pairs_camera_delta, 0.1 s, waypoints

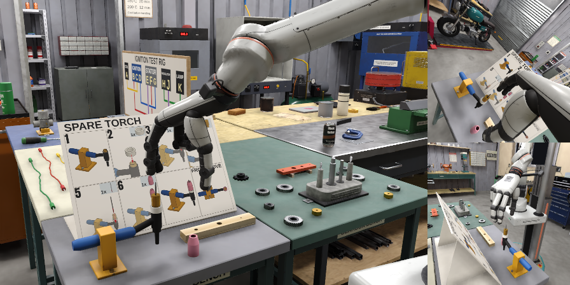R -72 64 823, -6 95 30, -84 -21 50, 111, tips 22 1 177, 33 134 178, 9 133 178, -14 57 94, -31 56 84. Base. Camera 459, 1 -97 -25

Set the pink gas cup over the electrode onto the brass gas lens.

position x=+18 y=+22 z=+5 rotation rx=-0.1 ry=+0.5 rz=-0.2 grip=-11 thumb thumb_x=+0 thumb_y=+6 thumb_z=+0 index index_x=+0 index_y=-7 index_z=+0 middle middle_x=+0 middle_y=-8 middle_z=+0 ring ring_x=+0 ring_y=+0 ring_z=+0 little little_x=+1 little_y=+0 little_z=+0 | base forward=+0 left=+0 turn_left=+0.0
